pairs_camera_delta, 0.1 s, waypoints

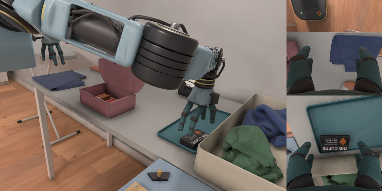R 181 94 674, -5 93 37, 75 -21 63, 112, tips 19 -64 131, 19 65 131, -19 65 131, -19 -64 131. L -456 -179 1017, -4 92 39, -75 -29 60, 112, tips 19 66 131, 19 -67 131, -19 -67 131, -19 66 131. Base. Camera 404, 5 -93 -38

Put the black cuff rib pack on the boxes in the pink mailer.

R: position x=-1 y=+29 z=+12 rotation rx=+0.1 ry=+0.1 rz=-0.2 grip=-1 thumb thumb_x=+0 thumb_y=+0 thumb_z=+0 index index_x=+0 index_y=-1 index_z=+0 middle middle_x=+0 middle_y=-1 middle_z=+0 ring ring_x=+0 ring_y=+0 ring_z=+0 | L: position x=+0 y=+0 z=+0 thumb thumb_x=+0 thumb_y=+0 thumb_z=+0 index index_x=+0 index_y=+0 index_z=+0 middle middle_x=+0 middle_y=+0 middle_z=+0 ring ring_x=+0 ring_y=+0 ring_z=+0 | base forward=+0 left=+0 turn_left=+0.0
